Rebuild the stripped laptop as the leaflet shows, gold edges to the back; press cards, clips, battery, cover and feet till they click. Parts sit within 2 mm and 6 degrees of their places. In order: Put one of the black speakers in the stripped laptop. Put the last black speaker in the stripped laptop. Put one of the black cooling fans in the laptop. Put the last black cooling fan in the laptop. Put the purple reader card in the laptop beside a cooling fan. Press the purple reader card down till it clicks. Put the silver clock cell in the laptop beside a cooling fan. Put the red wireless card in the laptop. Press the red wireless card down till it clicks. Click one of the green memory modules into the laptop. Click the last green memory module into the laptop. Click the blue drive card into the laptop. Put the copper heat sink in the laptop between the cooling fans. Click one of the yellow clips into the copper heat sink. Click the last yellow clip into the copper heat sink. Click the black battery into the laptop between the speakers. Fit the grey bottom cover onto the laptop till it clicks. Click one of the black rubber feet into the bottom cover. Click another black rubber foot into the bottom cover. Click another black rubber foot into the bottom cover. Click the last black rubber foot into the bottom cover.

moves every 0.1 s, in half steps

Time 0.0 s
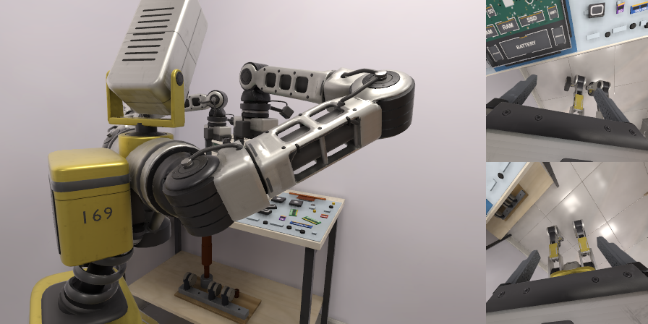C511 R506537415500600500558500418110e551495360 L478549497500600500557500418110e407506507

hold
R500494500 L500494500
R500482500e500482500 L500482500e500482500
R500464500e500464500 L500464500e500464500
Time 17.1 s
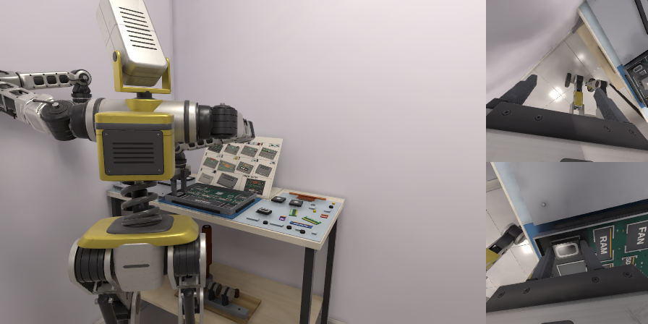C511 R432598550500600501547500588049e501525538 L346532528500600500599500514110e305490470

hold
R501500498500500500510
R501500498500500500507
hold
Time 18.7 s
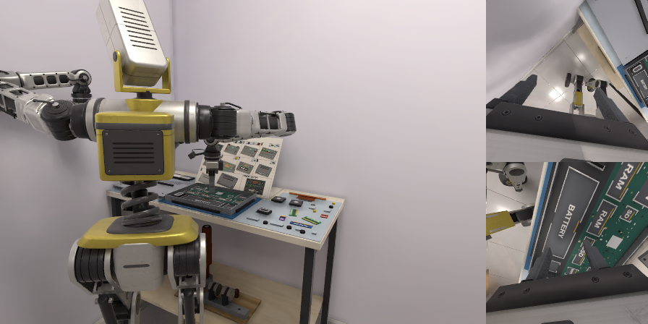C511 R472586533499600500484500599060e538515518 L346532528500600500599500514110e305490470

R612502453501450498500
R612500453501450498500
R611500453498450499500
R611502453498448499500
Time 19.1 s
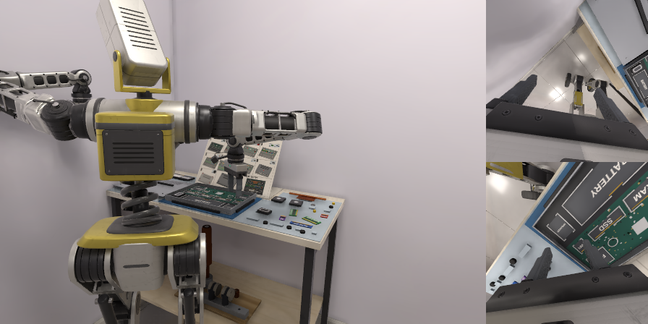C511 R493586524499600500453499588060e555513490 L346532528500600500599500514110e305490470

R612502453501448498500
R605502455501452498500e509492355
R595504460499456497500e498496379
R574510469498466499500
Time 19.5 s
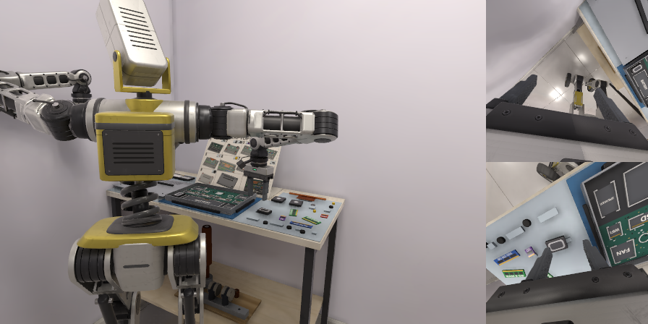C511 R518587514500600500423500564060e558512460 L346532528500600500599500514110e305490470

R549514478500478500500
R528512489501490498500
R512508496
hold
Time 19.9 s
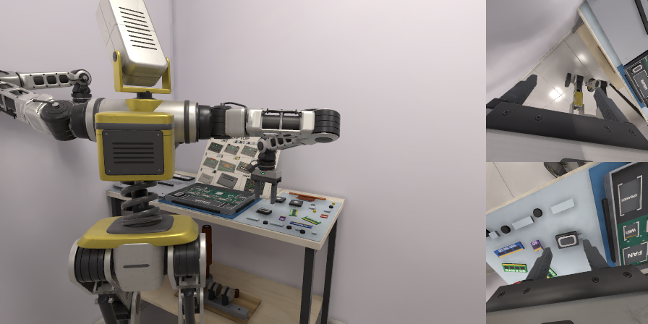C511 R523590512500600500419500558060e557511453 L346532528500600500599500514110e305489470

R500500500500500500500
R500500500
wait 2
R500516500
R499532502
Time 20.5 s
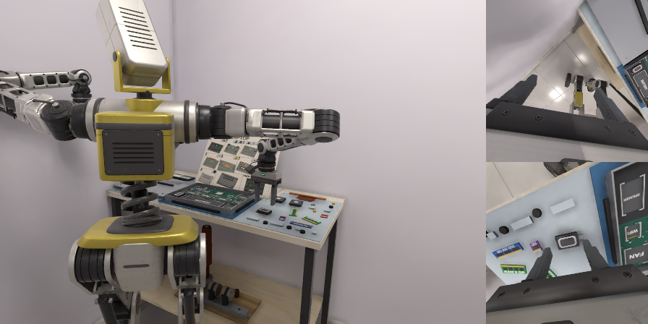C511 R523592512500600500419500558060e558511453 L346532528500600500599500514110e305489470

R499540502
R499536502
R500528500
R500520500
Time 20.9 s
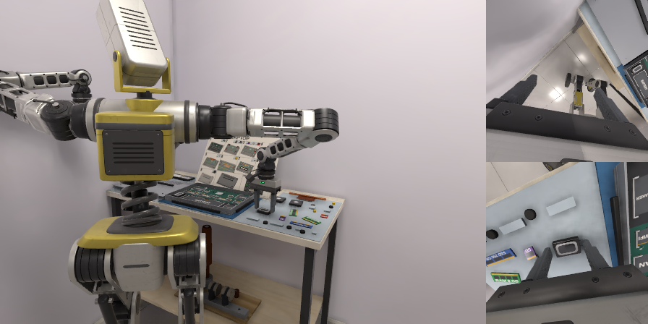C511 R523599512500600500419500558060e558511458 L346532528500600500599500514110e305489470

R500512500
hold
hold
R500500500500500500481
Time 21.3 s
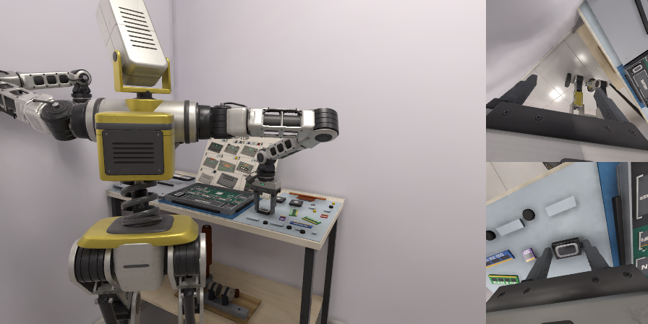C511 R523600512500600500419500558060e558511459 L346532528500600500599500514110e305489470

hold
hold
hold
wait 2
R500480500
